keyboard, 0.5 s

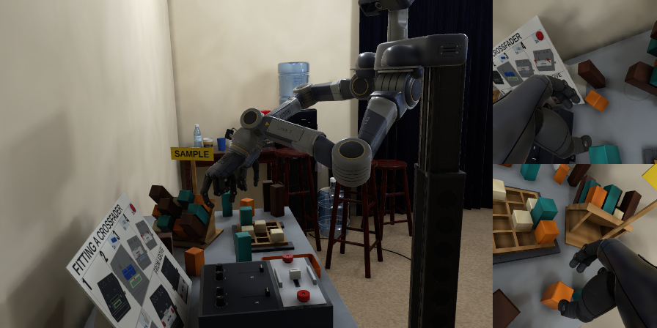R -6 410 1502, 2 100 -1, -65 0 -76, 52, tips 15 13 124, 24 80 125, 7 80 125, -10 40 66, -22 40 59. L -86 344 1108, 1 100 0, 85 0 53, 52, tips 15 -13 124, 24 -81 125, 6 -80 125, -10 -40 67, -21 -39 59. Base. Camera 1378, -1 21 98, 100 4 0

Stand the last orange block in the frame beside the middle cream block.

R> a10 f24 w10 e2 L> a54 f60 s34 q17
